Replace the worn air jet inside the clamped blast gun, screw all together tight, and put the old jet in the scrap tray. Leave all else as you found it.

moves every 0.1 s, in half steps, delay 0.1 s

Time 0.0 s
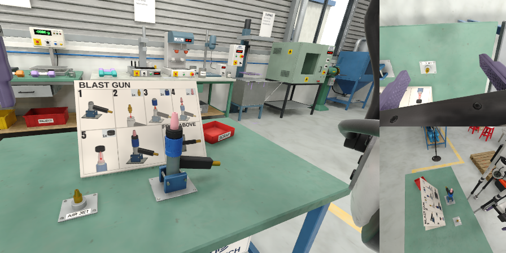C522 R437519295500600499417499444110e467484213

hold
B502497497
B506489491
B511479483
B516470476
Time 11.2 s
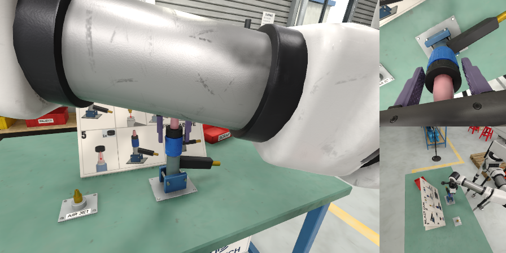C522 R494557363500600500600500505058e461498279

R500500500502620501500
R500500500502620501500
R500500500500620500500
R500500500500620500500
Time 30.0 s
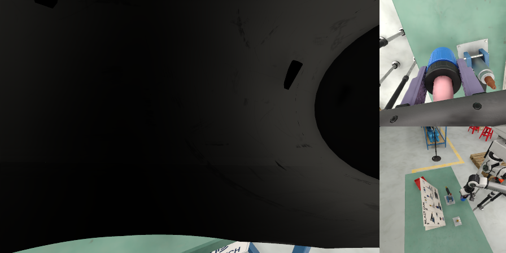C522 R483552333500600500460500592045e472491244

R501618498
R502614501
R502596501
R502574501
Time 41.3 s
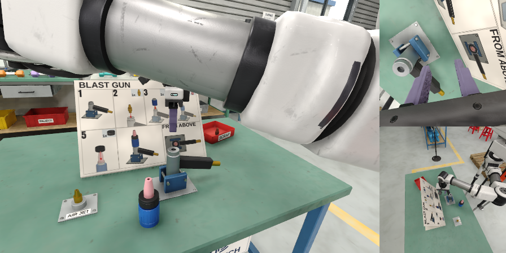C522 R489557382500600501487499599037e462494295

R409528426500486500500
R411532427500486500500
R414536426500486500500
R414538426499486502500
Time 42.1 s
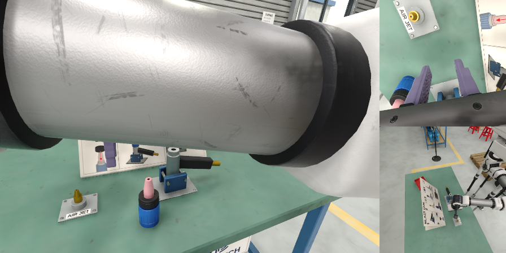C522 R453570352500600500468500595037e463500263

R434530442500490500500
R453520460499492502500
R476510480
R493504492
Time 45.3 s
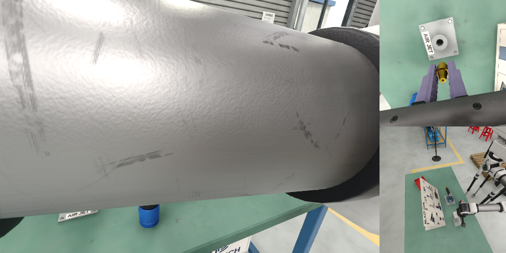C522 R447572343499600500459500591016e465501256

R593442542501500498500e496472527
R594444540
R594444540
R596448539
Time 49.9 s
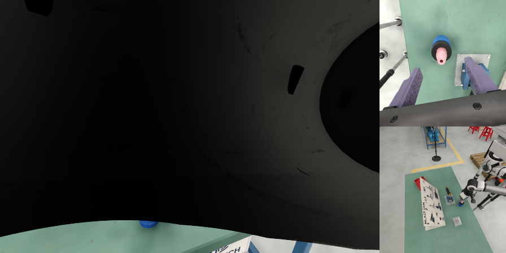C522 R483559332500600500438500579067e473491243

hold
R500520500
R500544500
R501574498
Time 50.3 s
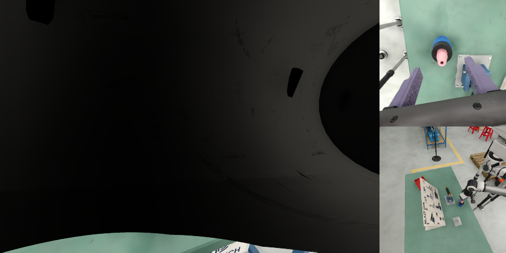C522 R483562332500600500438500579067e472491243

R501590498
R501592498
R501578498
R501556498
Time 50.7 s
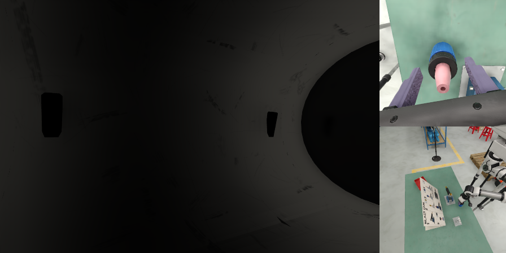C522 R483579332501600500438500579067e470499245

R502538501
R500520500
hold
hold
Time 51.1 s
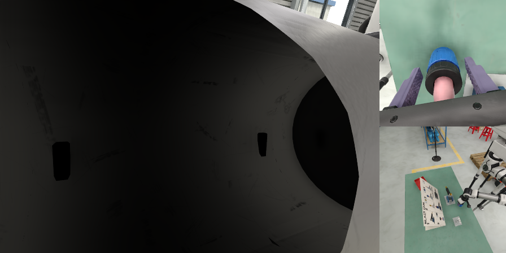C522 R483585332500600500438500579067e469504246

R500498500499500502460
R500498500499500502460
R502500501500500500460
R500500500500500500460
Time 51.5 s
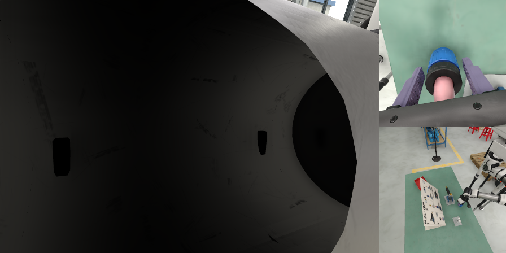C522 R483585332500600500438500579054e469503246

R500500500500500500460
R500500500500500500490
R500500500500500500490
R500500500500500500490
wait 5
R500476500500498500500
R500448500500496500500
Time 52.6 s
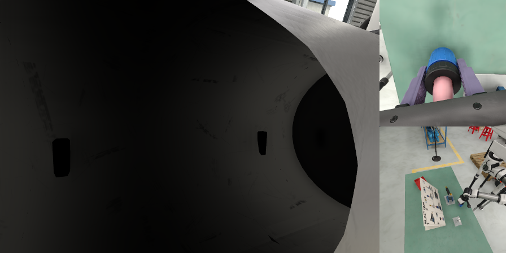C522 R483585332500600500438500579045e469503246

R497414501500492500500
R499394502500490500500e514454485
R499382502500490500500e518448486
R501382503501490498500
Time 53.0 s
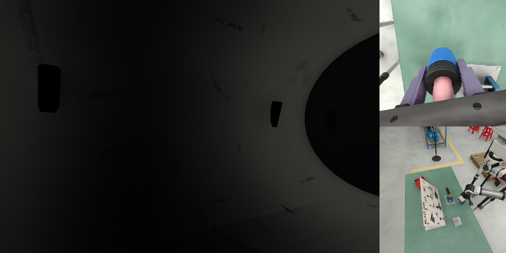C522 R483571332500600500435500576045e471496244

R506386520501490498500
R513396542500490500500
R524422571500490500500
R531452592500490500500
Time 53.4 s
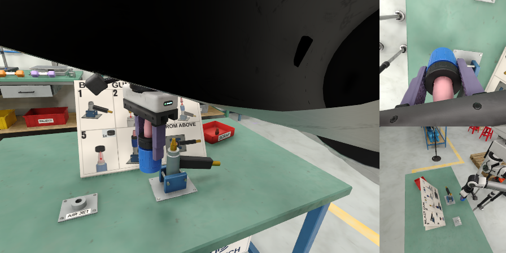C522 R484548336500600500429500571045e473485246

R536480606501490498500
R537496604500490500500
R528502584500492500500
R520502560
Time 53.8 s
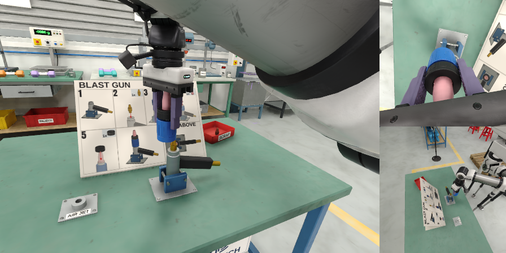C522 R491542355500600500425500566045e468478268

R510500531
R504500511500498500500
Re496508500
hold
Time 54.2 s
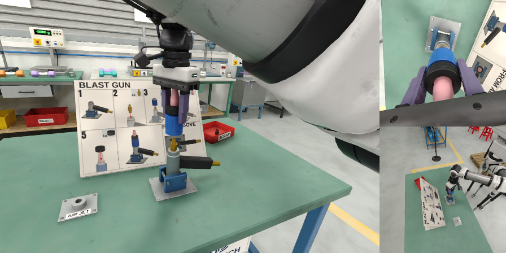C522 R494542363500600500423500564045e467476277

hold
hold
R500522500500498500500
R500546500500496500500
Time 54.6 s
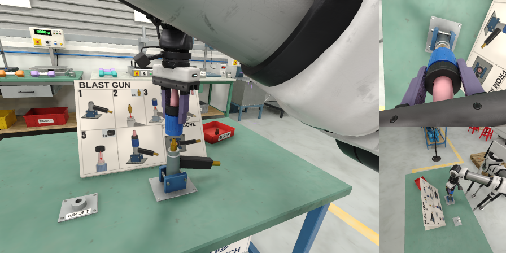C522 R494543363500600500423500564045e467478277

R501558498500496500500
R501550498502500501500
R501532498502514501500
R500516500500530500500
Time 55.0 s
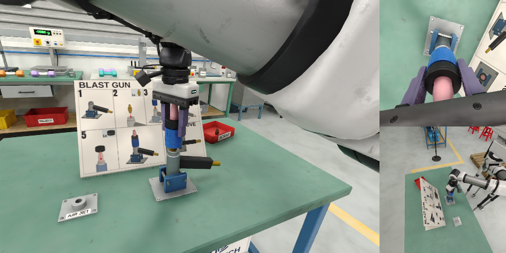C522 R494552363500600500422500562045e465481278

R499508502500538500500
R500508500500540500500
R500508500500540500500
R500510500500538500500
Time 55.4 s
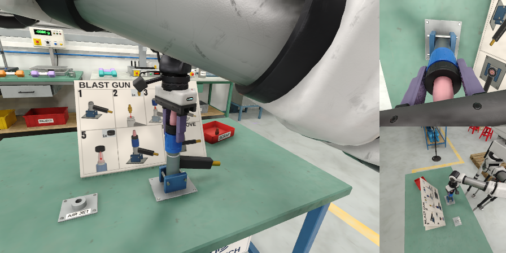C522 R494555363500600500438500579045e464484279

R500504500500524500500
hold
hold
R498500499502546501500
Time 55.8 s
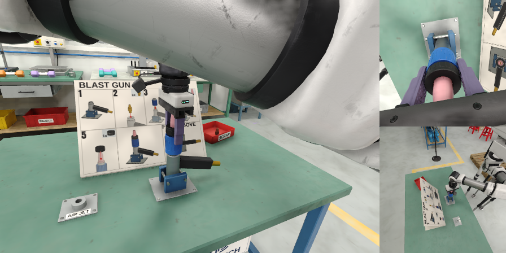C522 R494556363500600500453500588045e464486279

R500502500502592501500e492530498
R500502500501618503500
R500502500501620503500
R500502500502620501500
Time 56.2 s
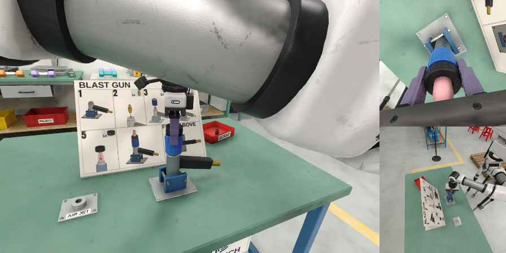C522 R494556363500600500501500600045e463490279

R500502500502620501500
R501502498502620501500e494536499
R501502498502622501500
R501502498502620501500
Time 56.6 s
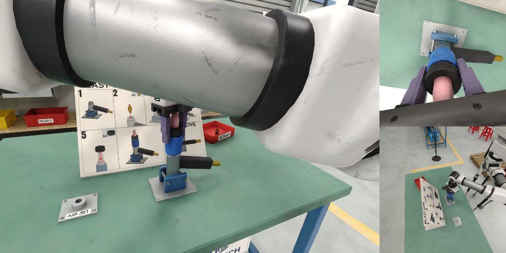C522 R494556363500600500574500567045e462495279

R501502498502620501500
R501502498502620501500
R501502498500620500500
R499502497500620500500
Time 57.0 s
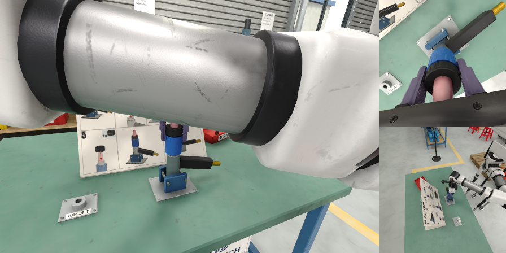C522 R494556363500600500600500490045e461500279

R499502497501620503500
R499502497501620503500e498522499
R499502497501620503500
R499502497502620501500
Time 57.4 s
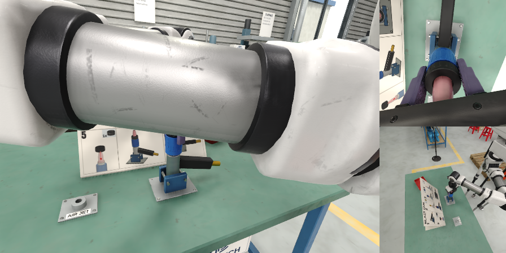C522 R494556363500600500560500420045e460504280

R499502497502620501500
R499502497502620501500
R499502497504620502500
R499502497504620502500
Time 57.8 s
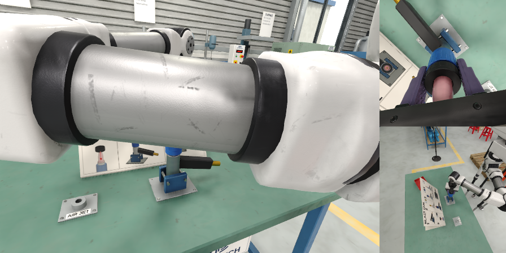C522 R494556363501600499481499402045e460507280

R499502497502620501500
R499502497502620501500e499522497
R499502497502620501500
R499502497502620501500
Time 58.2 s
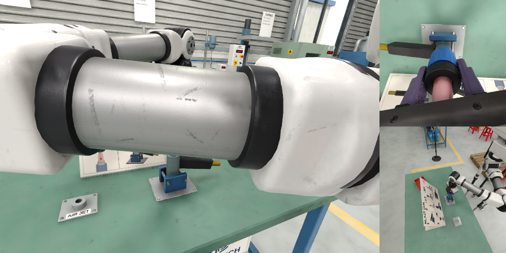C522 R494557363500600500415500447045e460510280

R499504497500612500513
R499504497500574500500
hold
R499504497500506500500
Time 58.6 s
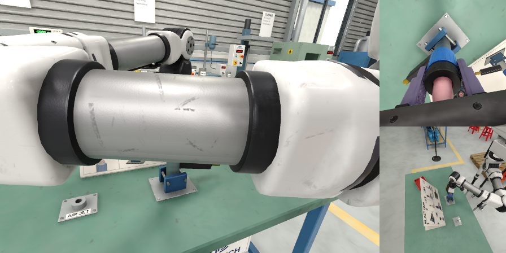C522 R494557363500600500401500516045e460512280

R500502500
hold
hold
hold
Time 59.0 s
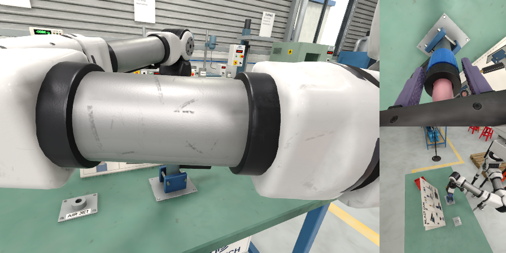C522 R494557363500600500402500519058e460512280

R500500500500454500500
R500498500498406499500
R500498500498380499500e499494502
R500498500498380499500
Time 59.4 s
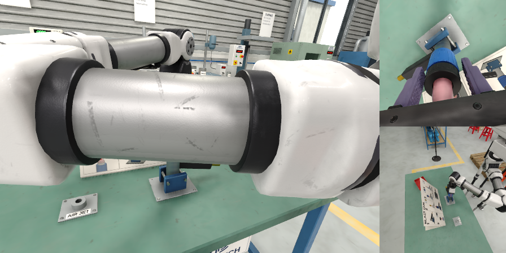C522 R494557363500600500401500489058e460511280

R500500500500380500500
R500498500500380500500
R500498500501380498500
R500498500499380497500
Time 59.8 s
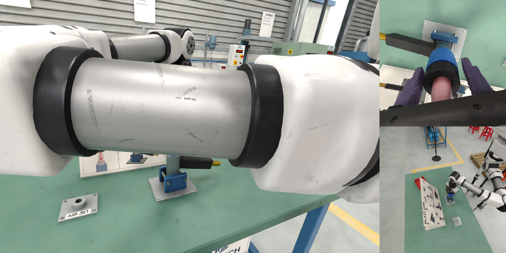C522 R494557363499600500441500419058e460509280

R498500499499378497500
R500498500498378499500
R500498500500380500500
R500498500500380500500
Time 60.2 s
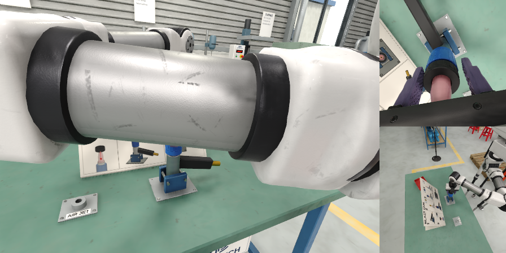C522 R494556363500600500521500402058e460506280

R500500500500380500500
R500498500501380498500
R500498500501380498500
R500498500499378497500
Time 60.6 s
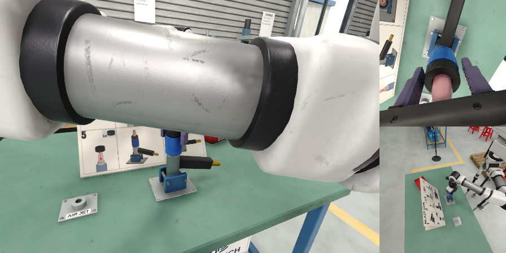C522 R494556363500600500586500449058e461501279

R500498500498380499500e502484501
R500498500498380499500
R500500500500380500500
R500498500500378500500
